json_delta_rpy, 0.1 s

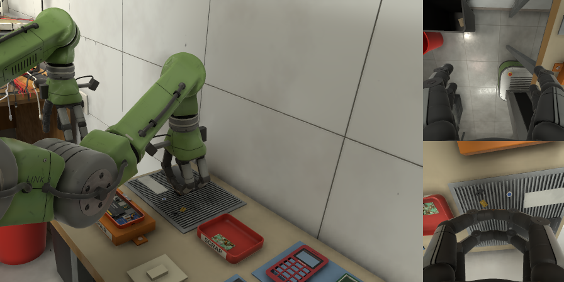R 558 -4 789, 11 -1 -99, 10 99 0, 0, tips 19 -6 130, 18 6 131, -18 5 130, -18 -5 130. L 421 300 826, 0 0 -100, 0 -100 0, 126, tips 18 74 147, 18 -74 147, -18 -74 147, -18 74 147. Base. Camera 103 -520 1205, 65 65 -40, 73 -67 10

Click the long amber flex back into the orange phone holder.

{"right": {"position": {"x": -24.3, "y": 4.6, "z": 2.1}, "rotation": {"roll": -0.2, "pitch": 0.2, "yaw": 1.4}}}
